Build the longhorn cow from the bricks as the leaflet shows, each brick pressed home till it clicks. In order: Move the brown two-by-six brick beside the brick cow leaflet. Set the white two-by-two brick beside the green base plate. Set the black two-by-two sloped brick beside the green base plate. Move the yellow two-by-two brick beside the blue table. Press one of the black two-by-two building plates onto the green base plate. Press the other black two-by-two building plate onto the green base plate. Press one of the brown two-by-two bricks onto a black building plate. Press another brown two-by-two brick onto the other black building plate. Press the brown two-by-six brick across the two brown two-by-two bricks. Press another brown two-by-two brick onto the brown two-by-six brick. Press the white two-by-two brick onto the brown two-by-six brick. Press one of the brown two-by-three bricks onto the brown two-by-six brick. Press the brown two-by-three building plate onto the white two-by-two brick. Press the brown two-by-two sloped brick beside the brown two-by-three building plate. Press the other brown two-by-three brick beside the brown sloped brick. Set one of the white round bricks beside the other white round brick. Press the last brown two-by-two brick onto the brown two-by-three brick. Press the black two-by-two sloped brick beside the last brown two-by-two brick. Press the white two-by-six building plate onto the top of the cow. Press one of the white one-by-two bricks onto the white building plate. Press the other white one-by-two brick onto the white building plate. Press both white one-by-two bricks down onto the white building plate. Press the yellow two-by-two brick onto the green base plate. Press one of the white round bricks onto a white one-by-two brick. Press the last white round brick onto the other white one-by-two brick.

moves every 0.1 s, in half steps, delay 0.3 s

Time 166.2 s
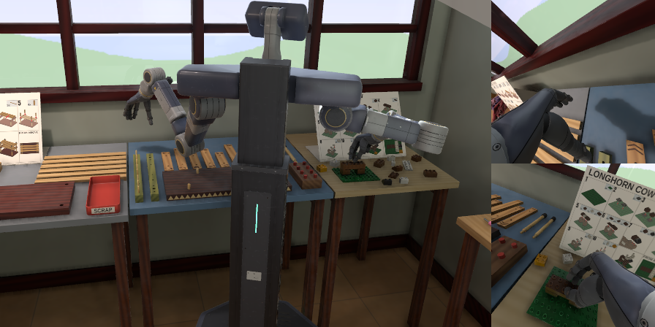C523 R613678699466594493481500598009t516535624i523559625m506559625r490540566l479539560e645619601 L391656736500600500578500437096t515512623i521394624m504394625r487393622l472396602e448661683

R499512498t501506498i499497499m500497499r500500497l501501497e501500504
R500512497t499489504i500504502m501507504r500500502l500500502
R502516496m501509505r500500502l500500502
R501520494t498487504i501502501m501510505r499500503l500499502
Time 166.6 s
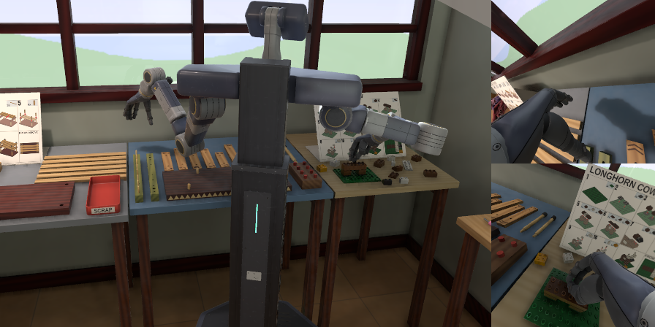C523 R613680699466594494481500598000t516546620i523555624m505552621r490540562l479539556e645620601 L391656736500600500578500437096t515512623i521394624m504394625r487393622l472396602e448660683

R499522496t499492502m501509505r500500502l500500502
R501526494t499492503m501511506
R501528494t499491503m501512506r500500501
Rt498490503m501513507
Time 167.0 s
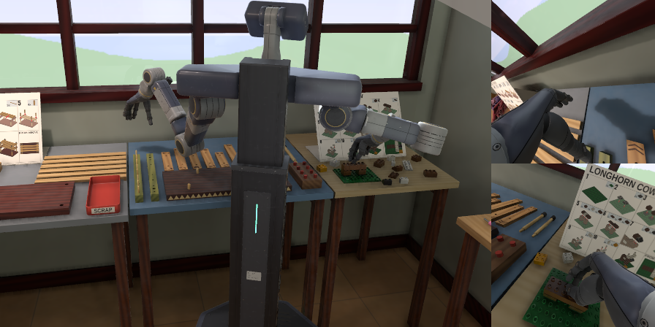C523 R613681700466594494481499598000t516540623i524558626m506554622r490540565l479539559e644621601 L391656736500600500578500437096t515512623i521394624m504394625r487393622l472396602e448660682

Rt498488503m501513507
Rt497487503m501514507
Rt497486503m501515507
Rt497485503m500516508
Rt496484503m500517508
Rt496484503m500512505
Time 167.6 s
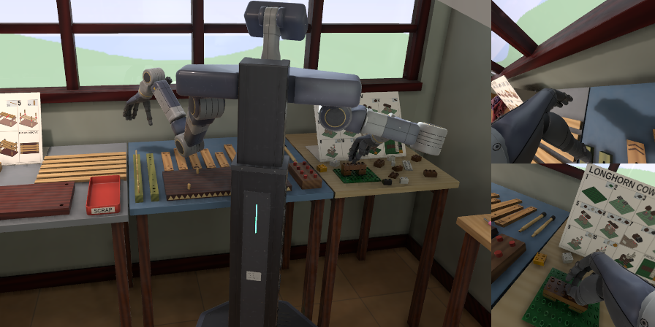C523 R614681700467594495481499598001t516540623i524558625m506554623r490540566l479539560e644621602 L391656736501600500578500437096t515512623i521394624m504394625r487393622l472396602e448661682

R497526492t494481503i500502500m500495497
R495512491t494481503m500491495
R497494492t493481503m500492496
R499480493
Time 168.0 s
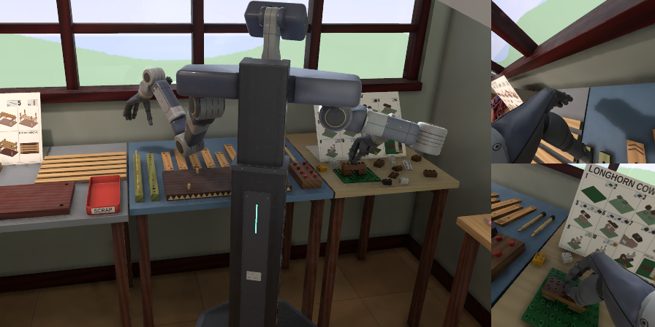C523 R614681700467594494481500598010t518538623i524558625m506568629r490540566l479539560e645621602 L391656736500600500578500437096t515512623i521394624m504394625r487393622l472396602e448661683

R501470494
R498468497t502507499e503480498
R498474497t504513498e503480500
R499484498t504513498
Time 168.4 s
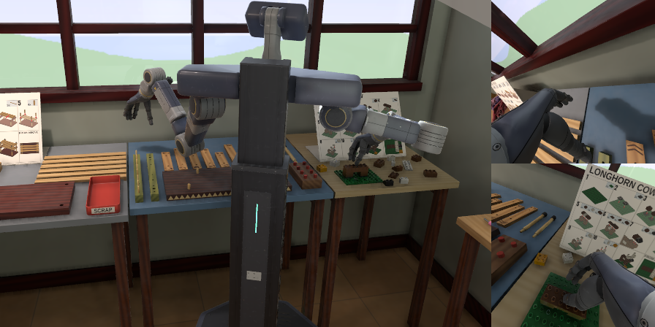C523 R614677699466594493481500598025t511519626i524560625m506560625r490540566l479539560e645619601 L392656736500600500578500437096t515512623i521394624m504394625r487393622l472396602e448661683

hold
hold
Rt500501500
hold
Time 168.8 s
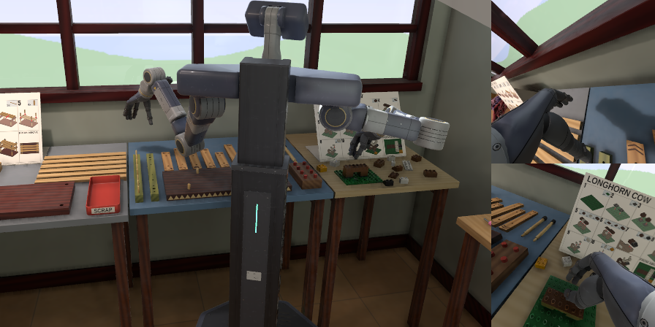C523 R613674699467594493481500598012t515533624i524560625m506560625r490540566l479539560e645616601 L391656736500600500578500437096t515512623i521394624m504394625r487393622l472396602e448660682

Rt514506500i501513502m500505502r500500501
Rt538522491i503543498m500522506r500500517l500499504
Rt548538476i503564486m500563498r496527548l497507529
Rt534550462i501562474m498578481r493578546l488541544
Rt504551457i499537478m498565471r493597514l479576524
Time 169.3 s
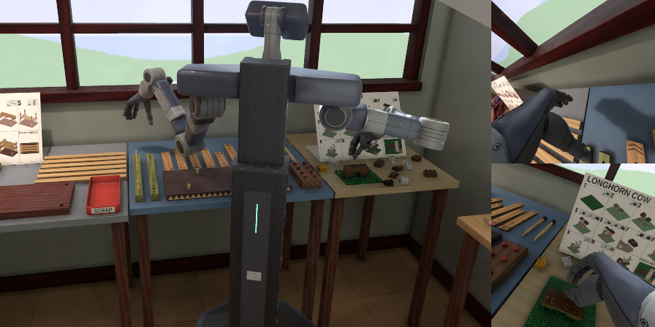C523 R613674699466594493481500598017t532540624i525577628m507567628r490539571l479539561e645616601 L391656736500600500578500437096t515512623i521394624m504394625r487393622l472396602e448660682

Rt491533472i499517487r496575483l484574496
Rt493514487i500507493m499508493r500525488l494538486
Rt497500501i497493507m499491508r500504497l500512490
Rt498485510i491463524m499452522r501479513l500496503
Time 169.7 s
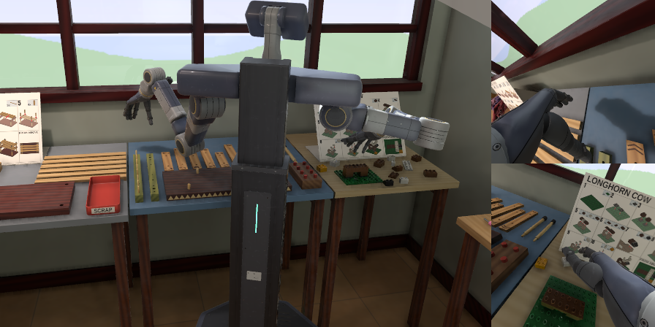C523 R613674699466594493481500598031t562599578i526638603m505650606r483633608l460608598e645616601 L391656736500600500578500437096t515512623i521394624m504394625r487393622l472396602e448660682

Rt488471513i491432525m500410503r504429509l506462514
Rt476460507i496423513m502409463r507408474l515427497
Rt467458495i499451501m502445453r506431450l516431467
Rt477471493r503474455l505461459
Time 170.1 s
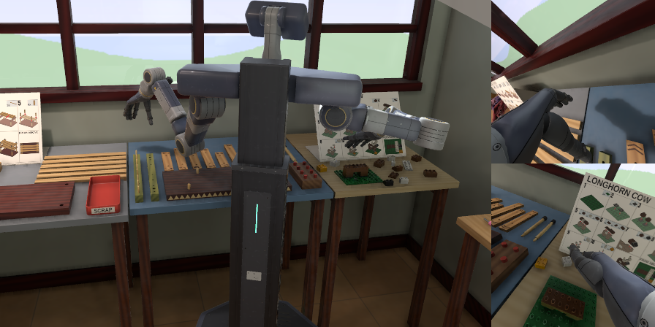C523 R613674699466594493481500598000t554588586i518602625m504598626r484609619l461607598e645616601 L391656736500600500578500437096t515512623i521394624m504394625r487393622l472396602e448660682

Rt488486495i499495499r501497481l504491475
Rt494495497m501499494r500500494l504500493
R500500497502500499500t497498498i501495499m501500495l502501496
R501502492505500493500
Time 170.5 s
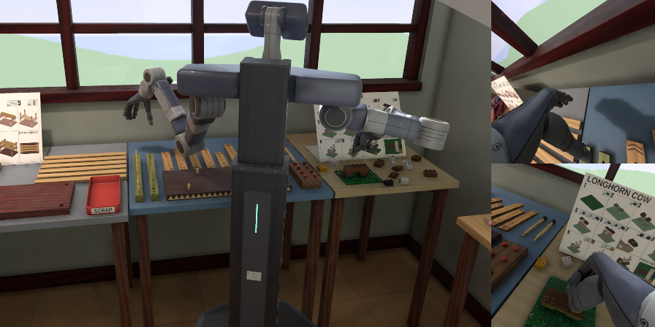C523 R613674699466594493481500598000t524547582i517553626m506543579r490540568l476538564e645616601 L391656736500600500578500437096t515512623i521394624m504394625r487393622l472396602e448660682

R502506483512500486500t499499499
R503510475515500478500l500500499
R502514468519500472500
R504512469519500472500
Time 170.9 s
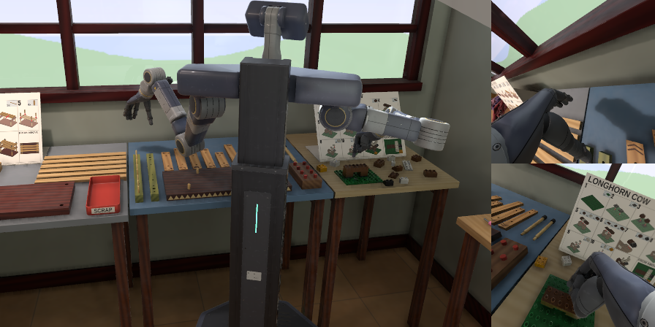C523 R614675698472596497481497598000t521545580i518547624m507543574r490540566l478539560e644616597 L392656736500600500578500437096t515512623i521394624m504394625r487393622l472396602e448660682

R502510473517500476500e486484463
R502508480512500483500e489490473
R500506487507500489500e492500483
R499508493503500495500
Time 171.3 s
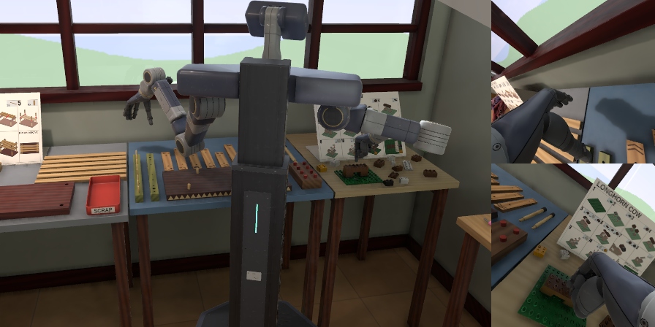C523 R615678692491599510479488597000t521544580i518547624m507543574r490540566l478539560e641614587 L391656736500600500578500437096t515512623i521394624m504394625r487393622l472396602e448660682

R499510496
R499510498
R502510499
R500508497
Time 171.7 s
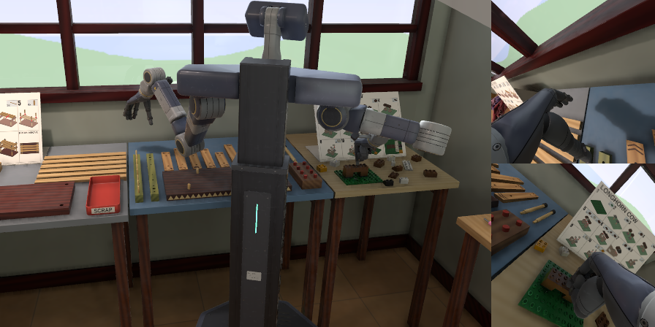C523 R616680690497599514479486597000t521544580i518547624m507543574r490540566l478539560e639614584 L391656736500600500578500437096t515512623i521394624m504394625r487393622l472396602e448660683

R500512497i499502501
R500516497499500498500e503500508
R502520496i499503501e507486512
Ri499504501e507484512
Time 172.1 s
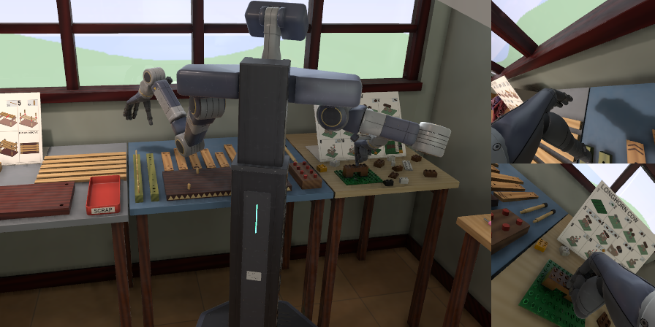C523 R616680691496599515479485597000t521544580i518546624m507543574r490540566l478539560e639615584 L391656736500600500578500437096t515512623i521394624m504394625r487393622l472396602e448660682

Re505492509
hold
R502520496i498507502
Ri498508503
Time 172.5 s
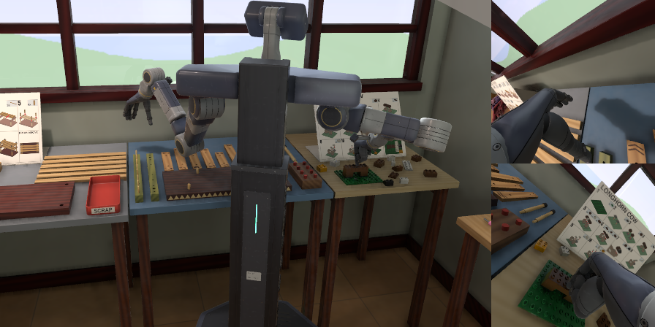C523 R615680691497599515479484596000t521544580i518545623m507543574r490540566l478539560e640612586 L391656736500600500578500437096t515512623i521394624m504394625r487393622l472396602e448660682

hold
Ri499506502
Ri499506502
hold
R500510497i498508502
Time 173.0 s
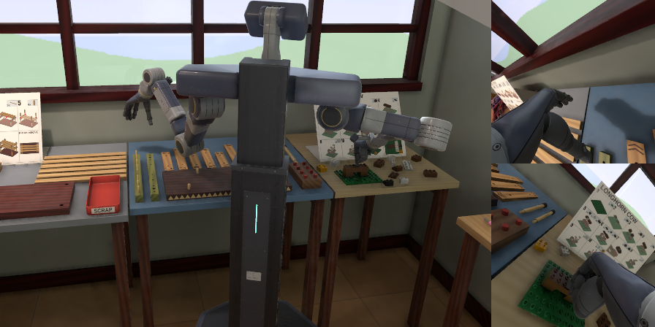C523 R615680691497599515479484596000t521544580i518545624m507543574r490540566l478539560e640612586 L391656736500600500578500437096t515512623i521394624m504394625r487393622l472396602e448660682

R500502500i498509503
R499500506i498509503
R499498508i499507502e507492515
R496496511i500498499
R494498512i501495498
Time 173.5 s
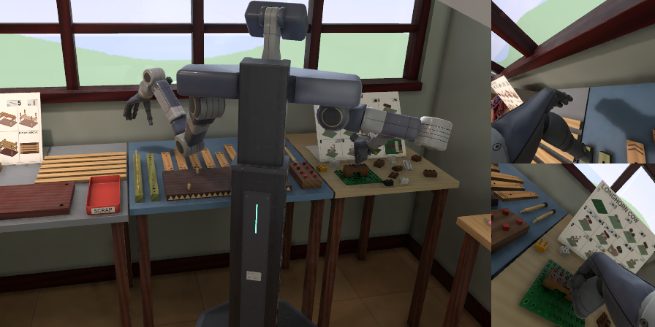C523 R615680691497599514479486597000t521544580i517550625m507543574r490540566l478539560e641611587 L391656736500600500578500437096t515512623i521394624m504394625r487393622l472396602e448660683

R496500514
R498500514i500498500
R497498512i500499500
R499498508
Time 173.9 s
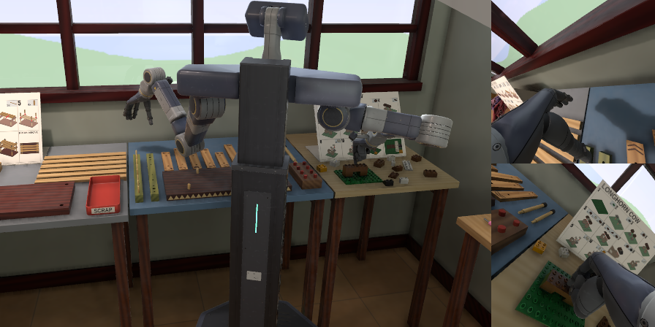C523 R615680694497599514479486597000t521544580i517549624m507543574r490540566l478539560e642611590 L391656736500600500578500437096t515512623i521394624m504394625r487393622l472396602e448660683

R498500504
hold
hold
hold
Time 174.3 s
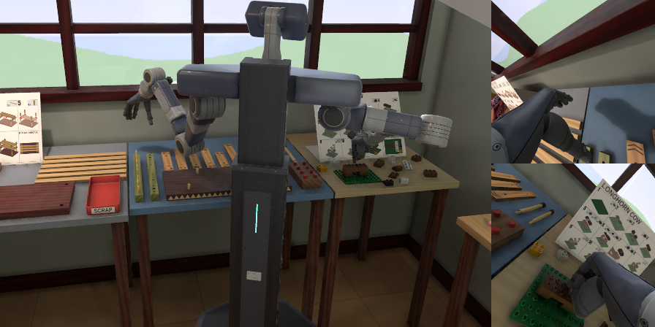C523 R614680697497599514479486597000t521544580i517547624m507543574r490540566l478539560e643612593 L391656736500600500578500437096t515512623i521394624m504394625r487393622l472396602e448660683

R500498497
R500494497
R499482498
R499472498
R500470497
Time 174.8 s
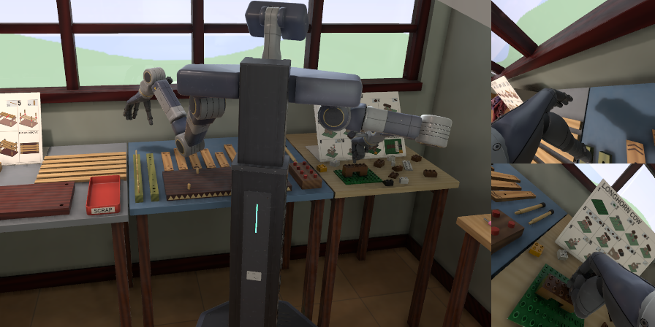C523 R614680697497599514479486597000t521544580i517547624m507543574r490540566l478539560e643611593 L391656736500600500578500437096t515512623i521394624m504394625r487393622l472396602e448660683

R500476497
R500486500
hold
hold
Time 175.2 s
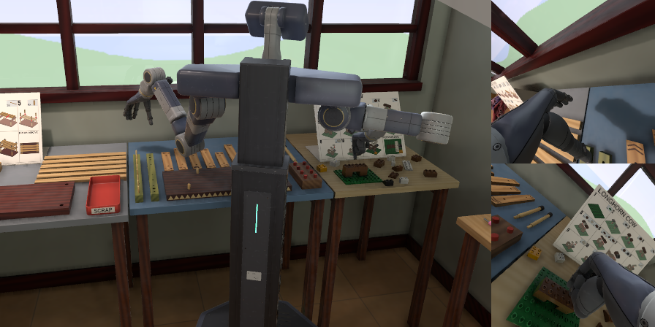C523 R614674697497599514479486597000t521544580i517547624m507543574r490540566l478539560e643608592 L391656736500600500578500437096t515512623i521394624m504394625r487393622l472396602e448660682

hold
B498497502
B491488508
B482475516
B474464523
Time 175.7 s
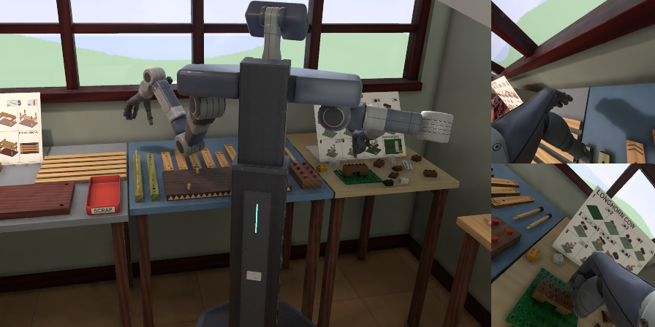C523 R614674697497599514479486597000t521544580i517547624m507543574r490540566l478539560e643608592 L391656736500600500578500437096t515512623i521394624m504394625r487393622l472396602e448660682

B470458527
B468456528
B471459526
B476466521
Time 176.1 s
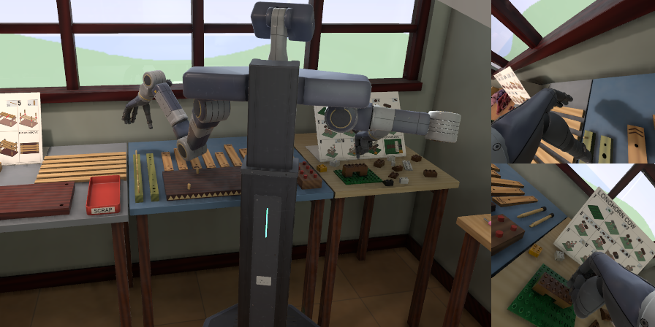C523 R619674692497599514473486595000t521544580i517547624m507543574r490540566l478539560e657608587 L395656718501600500581499441096t515512623i521394624m504394625r487393622l472396602e456660665

B484477515
B492489507
B499494505
B500488511
